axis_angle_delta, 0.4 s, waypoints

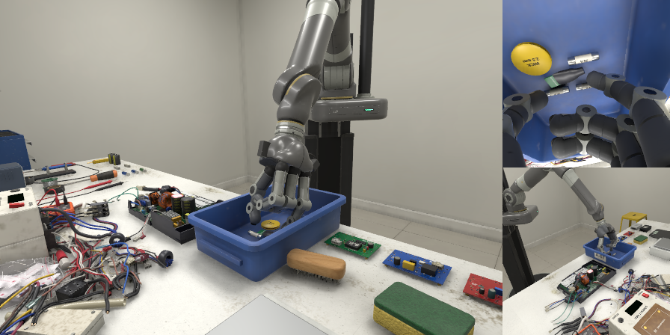R 726 -313 51, 33 -23 -91, 82 56 16, 14, tips 0 -62 173, 30 9 177, 0 -24 130, -30 -24 130. Camera 1273 -342 293, -97 -2 -23, -1 100 -5

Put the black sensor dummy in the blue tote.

position: 0.0 -0.1 7.4; rotation: 0.08 0.94 0.34 0.1; gripper: 1.5; thumb: 0.0 0.0 0.0; index: 0.0 -0.1 -0.1; middle: 0.0 0.0 0.0; ring: 0.0 0.0 0.0
